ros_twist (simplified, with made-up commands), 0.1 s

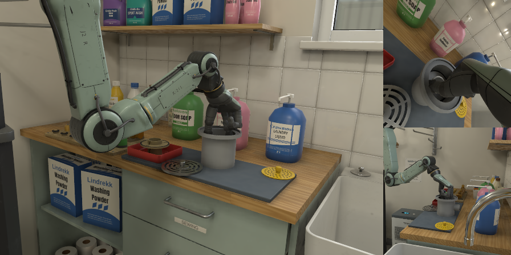R 560 -14 1004, 1 -19 -98, 97 25 -4, 7, tips 73 43 141, 20 87 152, 8 52 89, -14 48 79. Camera -179 -670 1265, 65 72 -23, 75 -66 4

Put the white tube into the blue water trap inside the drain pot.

twist: {linear: {x: 0.003, y: -0.004, z: 0.130}, angular: {x: 0.00, y: 0.00, z: 0.00}}
gripper: {position: 0.009}
thumb: {thumb_x: 0.000, thumb_y: 0.000, thumb_z: 0.000}
index: {index_x: 0.000, index_y: 0.000, index_z: 0.000}
middle: {middle_x: 0.000, middle_y: 0.000, middle_z: 0.000}
ring: {ring_x: 0.000, ring_y: 0.000, ring_z: 0.000}
